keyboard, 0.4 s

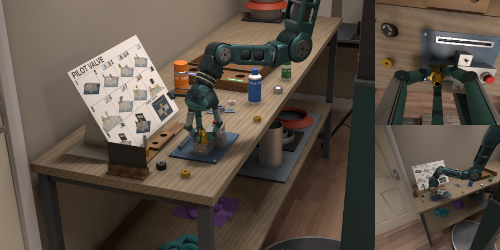R 19 721 1558, 0 100 0, 74 0 67, 24, tips 0 -21 151, 17 10 152, -17 10 152. Base. Camera 1636, -1 40 91, 100 3 0

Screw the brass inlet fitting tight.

> q11 z2 thumb 0 -12 5 index 18 11 9 middle -18 11 9
